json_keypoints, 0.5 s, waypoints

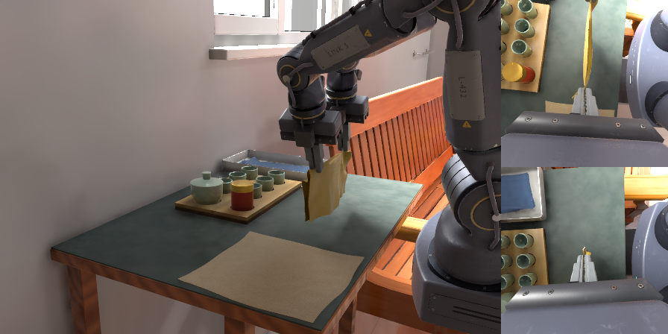R 381 -67 157, 1 -31 -95, -100 -3 0, 2. L 373 129 154, 0 -42 -91, -100 -3 1, 2. Base. Camera 31 1024 411, 47 -84 -27, -87 -49 0
{"right": {"points": [379.6, -29.9, 271.2, 391.8, -66.4, 157.0, 370.1, -67.1, 157.0]}, "left": {"points": [372.4, 179.8, 263.1, 361.6, 129.0, 154.4, 384.0, 129.8, 154.1]}, "base": [0.0, 0.0, 0.000]}

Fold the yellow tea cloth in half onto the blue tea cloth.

{"right": {"points": [379.4, -30.1, 272.0, 390.9, -66.7, 157.9, 370.9, -67.4, 157.8]}, "left": {"points": [372.0, 180.1, 264.5, 362.4, 129.3, 155.7, 382.4, 130.0, 155.4]}}
